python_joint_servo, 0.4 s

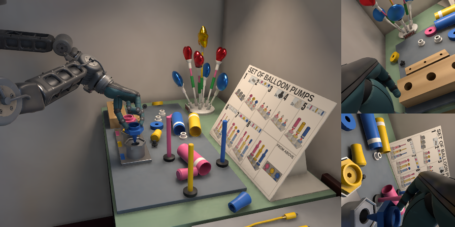R joints 3 9 -57 97 -43 -87 37, 396 -62 898, 12 -57 -81, 99 15 4, 19, tips 15 23 124, 15 70 125, 7 44 63, -10 42 56. L joints -44 19 10 125 10 -46 19, 298 355 892, 0 -1 -100, -98 -18 0, 18, tips 15 -24 124, 15 -70 126, 7 -44 74, -10 -40 66. Torso joints 531. Base. Camera 282 -913 1285, 25 89 -38, 96 -27 -1
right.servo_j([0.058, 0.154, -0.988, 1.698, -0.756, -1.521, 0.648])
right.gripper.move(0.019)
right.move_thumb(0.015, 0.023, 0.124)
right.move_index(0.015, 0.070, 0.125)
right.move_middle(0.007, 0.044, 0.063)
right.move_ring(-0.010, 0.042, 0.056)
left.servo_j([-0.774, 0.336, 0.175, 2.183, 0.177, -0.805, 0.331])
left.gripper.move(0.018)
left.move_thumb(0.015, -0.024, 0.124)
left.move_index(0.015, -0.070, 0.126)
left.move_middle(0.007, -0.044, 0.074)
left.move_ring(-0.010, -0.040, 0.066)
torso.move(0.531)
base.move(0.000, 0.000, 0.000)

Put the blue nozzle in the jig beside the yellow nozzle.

right.servo_j([0.082, 0.098, -1.016, 1.572, -0.802, -1.529, 0.662])
right.gripper.move(0.004)
right.move_thumb(0.017, 0.042, 0.119)
right.move_index(0.017, 0.052, 0.120)
left.servo_j([-0.775, 0.338, 0.176, 2.182, 0.180, -0.804, 0.330])
left.gripper.move(0.017)
left.move_index(0.015, -0.069, 0.125)
